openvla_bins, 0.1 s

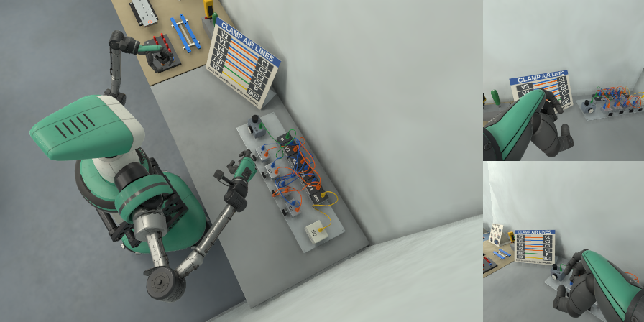R -21 -10 1192, -35 -31 88, 73 -68 6, 13, tips 17 27 107, 17 67 108, 6 44 74, -10 40 66, -22 39 59. L -322 -398 1340, 48 74 47, -84 54 0, 12, tips 17 -28 106, 17 -67 108, 7 -44 74, -10 -40 66, -21 -39 59. Base. Camera 1425, 0 -37 -93

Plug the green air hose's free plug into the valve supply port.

done
